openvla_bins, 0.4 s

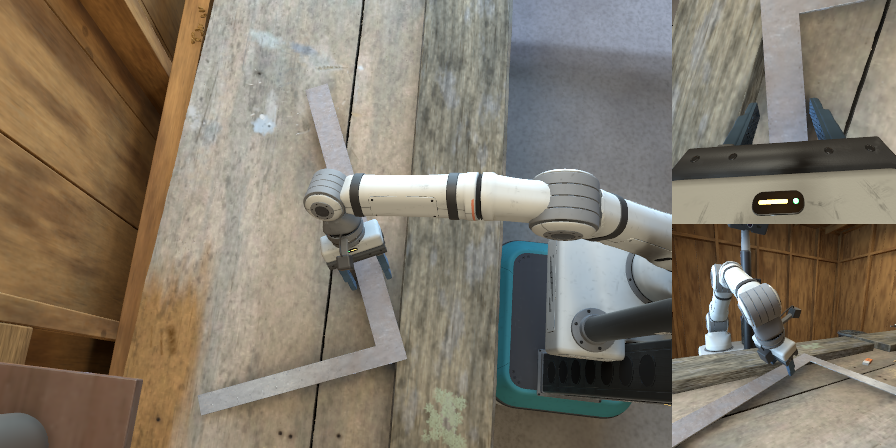R 65 103 1130, 35 68 65, -93 32 17, 60. Camera 1175, -1 -25 -97

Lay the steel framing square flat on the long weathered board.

118 95 148 144 152 118 140
